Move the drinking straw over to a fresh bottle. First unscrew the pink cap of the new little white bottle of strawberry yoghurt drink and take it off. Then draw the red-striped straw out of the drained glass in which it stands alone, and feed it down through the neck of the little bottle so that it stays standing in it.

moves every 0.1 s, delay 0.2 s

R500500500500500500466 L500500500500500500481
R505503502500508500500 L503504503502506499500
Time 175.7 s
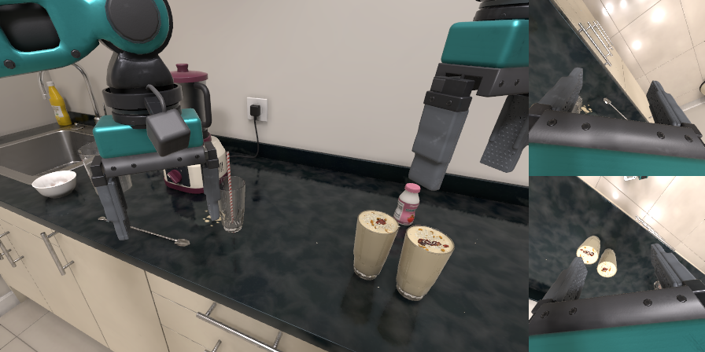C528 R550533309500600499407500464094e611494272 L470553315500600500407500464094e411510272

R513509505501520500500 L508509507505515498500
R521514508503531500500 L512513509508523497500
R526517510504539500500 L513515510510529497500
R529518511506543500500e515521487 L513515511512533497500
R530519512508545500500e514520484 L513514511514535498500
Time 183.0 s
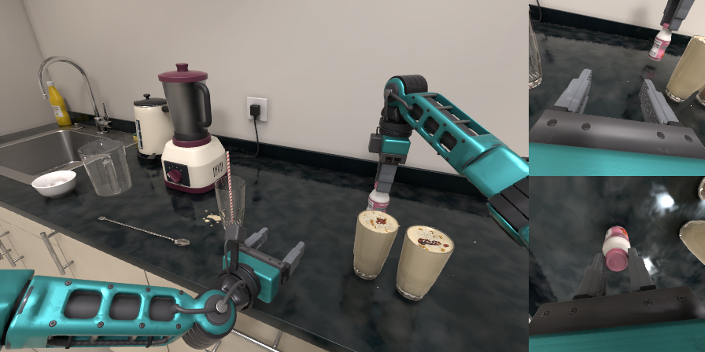C528 R566581384501600500472500404033e585550317 L508593352551514585586500448071e421550280

R452500488e489498505 L500501500
R453500487e484502507
R454500484e485500506
R456500481e487499505 L501500501
R460500479e489499504 L504501506
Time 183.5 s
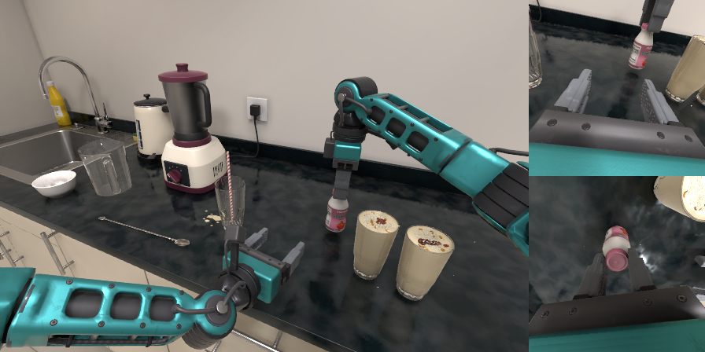C528 R539582377500600500472500404033e580548319 L508593352551514585586500448071e421549280

R465500478e491500503 L507503512
R472503481e494498502 L510503517
R480507485e496500501 L512503519
R488509491 L511503518
R495510496 L510504516
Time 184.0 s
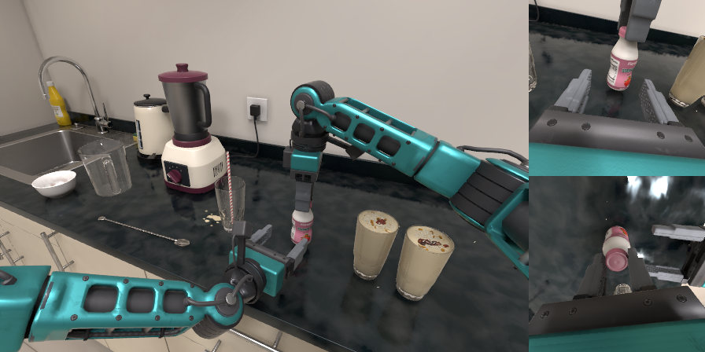C528 R519583366500600500472500404033e574547322 L511594357551514585586500448071e426551281

R498506499 L508503514
R500502500 L506502510
L503501505
hold
hold
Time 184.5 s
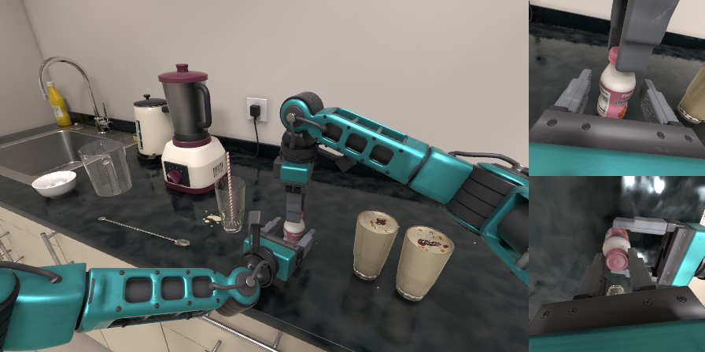C528 R515586363500600500472500404033e573549322 L516596365551514585586500448071e434554282

L500500500
R500500500500500500490 L500500500500500500460
L500500500500500500460
L500500500500500500460
L500500500500500500460
L500500500500500500460
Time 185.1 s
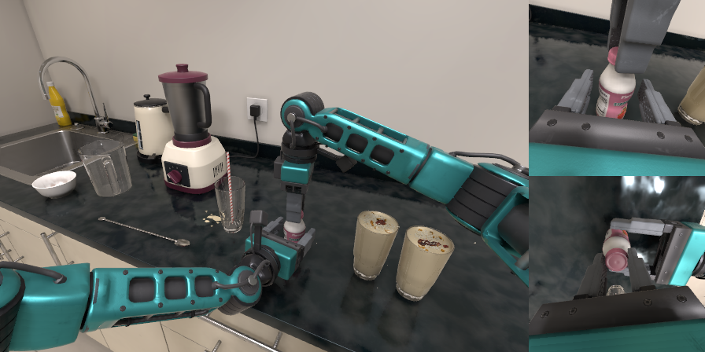C528 R515586363500600500472500404032e573549322 L517596366551514585586500448062e435554283

L500500500500500500460
R500500500500498500500 L500500500500500500490
R500500500500489500500 L500500500500500500490
R500500500500477500500 L500500500500500500490
R500500500500462500500
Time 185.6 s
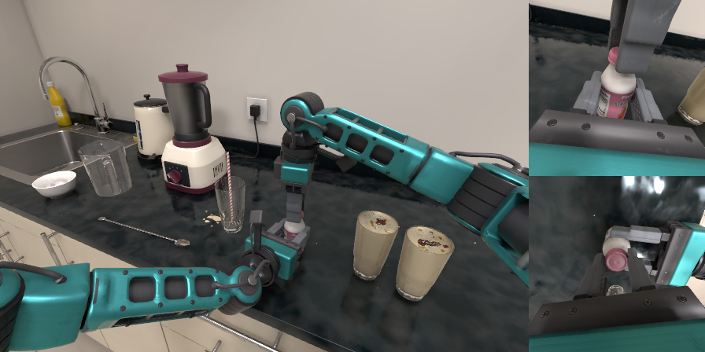C528 R515586363500600500473500404032e573549322 L517596366551514585586500449044e435554283

R500500500500451500500
R500500500500447500500
R500500500500447500500
R500500500500448500500
R500500500500449500500
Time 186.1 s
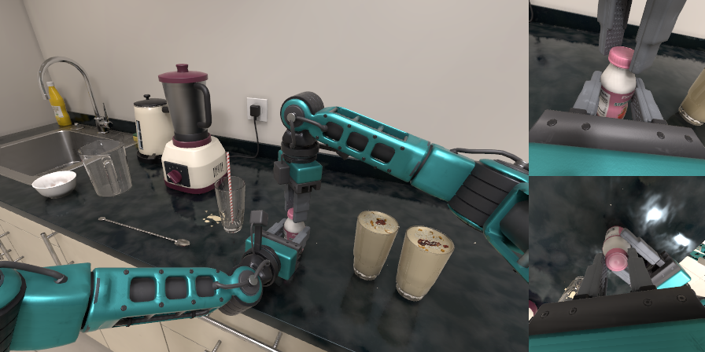C528 R515586363500600500542500409032e574548322 L517596366551514585586500449044e435554283

R500500500500449500500
R500500500500449500500
R500499500500449500500
R500499500500449500500
R500499500500449501500
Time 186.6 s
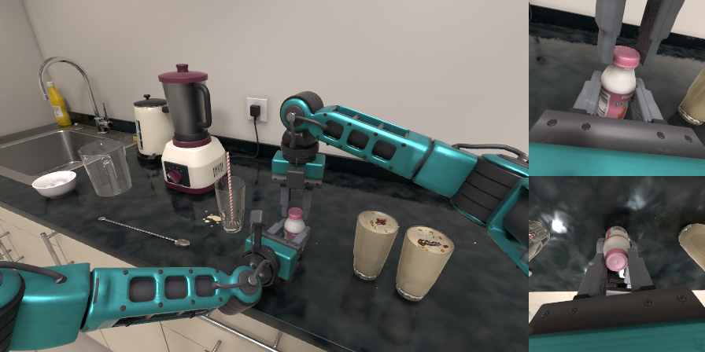C528 R515586363500600500599499486032e574546322 L517596366551514585586500449044e435554283

R500500500500449501500
R500499500500449500500
R500499500500448500500
R500500500500449500500
R500500500500449500500
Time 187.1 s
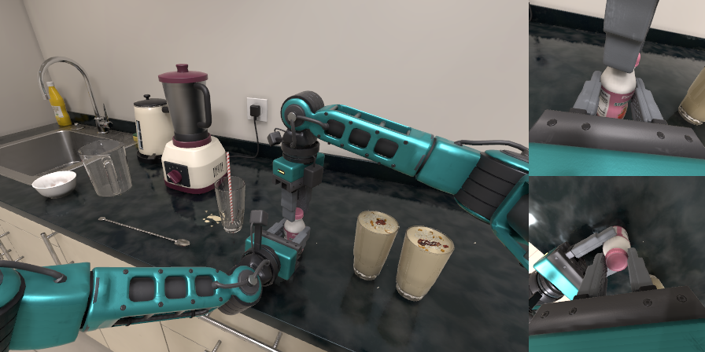C528 R515586363500600500567500574032e575544322 L517596366551514585586500449044e435554283

R500499500500449500500
R500499500500449500500
R500500500500448500500
R500500500500448500500
R500499500500449500500
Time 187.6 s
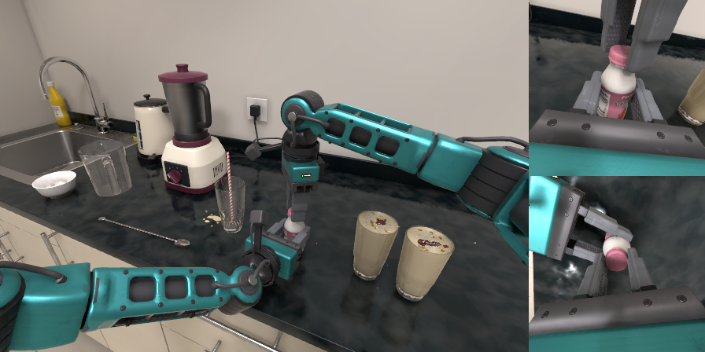C528 R515586363500600500475500597032e575543322 L517596366551514585586500449044e435554283

R500499500500449500500
R500499500500449500500
R500499500500449500500
R500499500500449499500
R500500500500450499500
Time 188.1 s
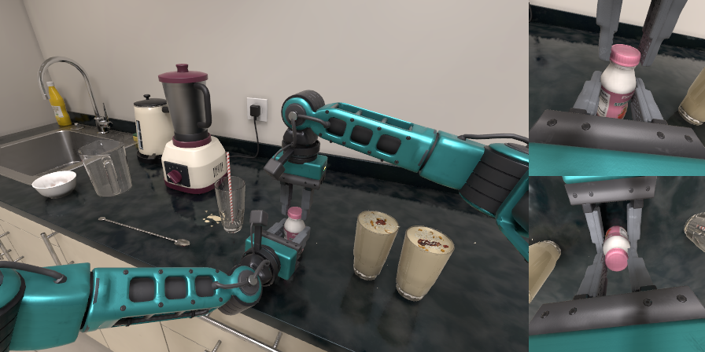C528 R515585363500600500406500533032e576542322 L517596366551514585586500449044e435554283

R499500500500455500500
R500500500500463500500
R500497500500479500500
R500495500500493500500
R500496500
